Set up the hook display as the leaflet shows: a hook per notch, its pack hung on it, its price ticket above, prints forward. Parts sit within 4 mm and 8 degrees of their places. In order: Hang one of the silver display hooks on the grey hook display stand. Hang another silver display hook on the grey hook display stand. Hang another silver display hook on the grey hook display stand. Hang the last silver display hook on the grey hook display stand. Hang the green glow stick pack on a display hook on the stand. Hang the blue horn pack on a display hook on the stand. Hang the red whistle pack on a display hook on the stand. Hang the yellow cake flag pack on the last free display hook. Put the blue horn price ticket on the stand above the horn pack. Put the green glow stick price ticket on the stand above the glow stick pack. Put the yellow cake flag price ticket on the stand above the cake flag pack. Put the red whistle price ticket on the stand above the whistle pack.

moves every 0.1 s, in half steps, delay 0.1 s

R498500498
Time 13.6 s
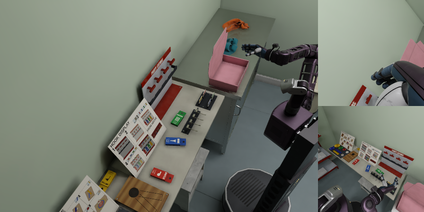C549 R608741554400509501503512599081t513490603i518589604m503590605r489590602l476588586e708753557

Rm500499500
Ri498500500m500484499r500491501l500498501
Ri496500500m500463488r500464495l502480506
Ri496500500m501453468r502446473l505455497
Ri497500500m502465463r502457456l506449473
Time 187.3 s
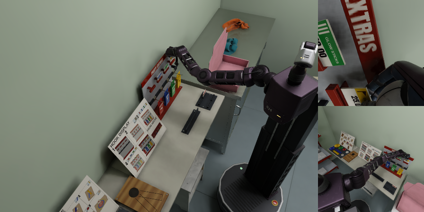C549 R504800624520581555411491545000t513533604i520545605m505544606r491535547l482535543e552771534

R504504497507494493500
R501506496507494493500
R501506496505496495500t500510497i499496499m500494497r500501500
R502506498
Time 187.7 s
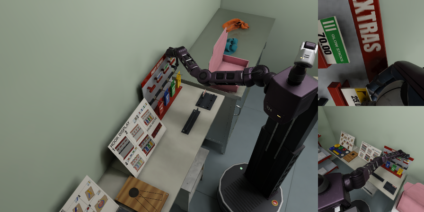C549 R504801624521578558410493542000t513533604i520545605m505544606r491535547l482535543e553773534

R504506499
R504506499
R504504497
R501502494
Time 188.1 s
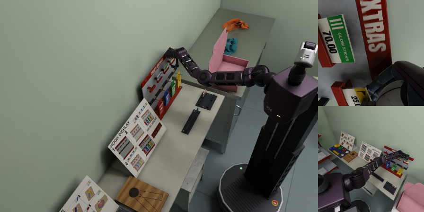C549 R504802624521578559409493541000t512533605i520545606m505544605r491536547l482535543e553774534

R500500492498500500500
R501500494496500503500
R504500497493500503500
R504500501491500506500
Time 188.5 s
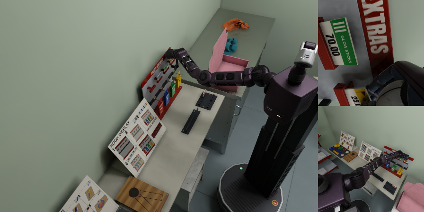C549 R504803623521578558409493541000t512533605i520545606m505544605r491536547l482535543e553774534

R505502503489500506500
R505506503489500504500
R505506503490500502500
R504504501494500501500
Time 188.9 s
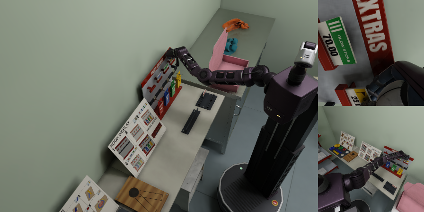C549 R504804624518583552409493542000t512533605i520545606m505544605r491536547l482535543e554772536

hold
hold
hold
Rt500505498i500498499m500497498
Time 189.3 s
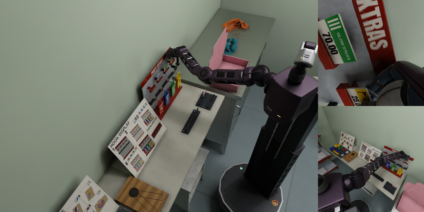C549 R504805624518585550409494542000t512533605i520545606m505544606r491536547l482535543e554771538

Rt501500500i500499500m500499500
Rt500498500i500502500m500502500
Rt500496500i500504500m500505500
Rt500493500i500508500m500509500r500500501l500500501
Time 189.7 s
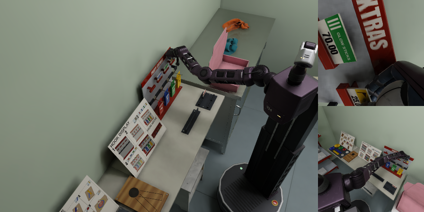C549 R504805624518585550409494542002t512531605i520546606m505545606r491536547l482535543e554771538

Rt500495500i500507500m500507500r500500503l500498504
Rr500499504l500499503
Ri500501500r500498506l501498504
Rl500500502
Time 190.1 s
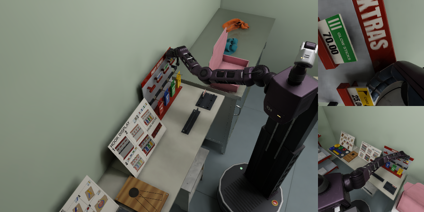C549 R504805624518585550409494542014t512526605i520553606m505551605r492535550l482534546e554771537

Rm500502500
R502486498m500503500r500500502l500500501
R502464498t500501500l500500501e491476504
R517454491
